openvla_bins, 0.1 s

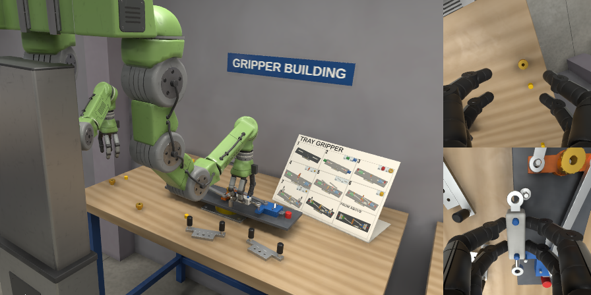R 72 178 1286, -4 95 32, 55 -24 80, 18, tips 18 -18 146, 18 16 146, -18 16 146, -18 -18 146. L -479 19 1525, -4 95 32, -56 -29 78, 66, tips 18 41 147, 18 -41 147, -18 -41 147, -18 41 147. Base. Camera 1534, 4 -95 -32

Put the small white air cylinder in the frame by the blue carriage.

129 128 131 130 128 129 7 128 128 128 128 128 128 128 128 128 128 128 128 128 128 128 128 128 128 135 128 128 128 128 128 128 128 128 128 128 128 128 128 128 128
